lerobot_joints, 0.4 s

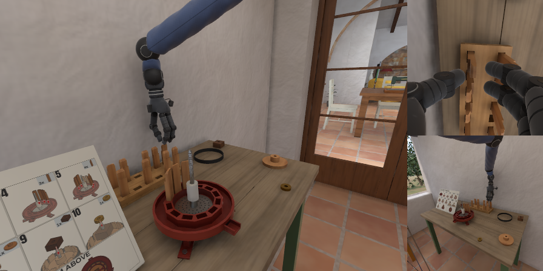R joints 87 46 -119 64 -63 13 -46, 848 -570 152, -6 2 -100, -92 38 6, 26, tips 0 -25 176, 15 23 178, -15 24 178. Torso joints 923. Base. Camera 427 132 418, 30 -90 -31, -95 -30 -5
{"j1.pos": 87.4, "j2.pos": 46.2, "j3.pos": -119.3, "j4.pos": 64.5, "j5.pos": -63.1, "j6.pos": 13.1, "j7.pos": -46.3, "grip.pos": 17, "thumb_x.pos": 0.0, "thumb_y.pos": -25.2, "thumb_z.pos": 176.2, "index_x.pos": 15.2, "index_y.pos": 23.2, "index_z.pos": 178.4, "middle_x.pos": -15.2, "middle_y.pos": 23.8, "middle_z.pos": 178.4, "t1.pos": 922.6, "forward.pos": 0.0, "left.pos": 0.0, "turn_left.pos": 0.0}

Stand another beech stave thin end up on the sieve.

{"j1.pos": 85.0, "j2.pos": 45.4, "j3.pos": -119.0, "j4.pos": 62.9, "j5.pos": -60.9, "j6.pos": 12.4, "j7.pos": -46.4, "grip.pos": 5, "thumb_x.pos": 0.0, "thumb_y.pos": -16.3, "thumb_z.pos": 176.9, "index_x.pos": 15.2, "index_y.pos": 13.0, "index_z.pos": 178.4, "middle_x.pos": -15.2, "middle_y.pos": 13.6, "middle_z.pos": 178.4, "t1.pos": 922.6, "forward.pos": 0.0, "left.pos": 0.0, "turn_left.pos": 0.0}
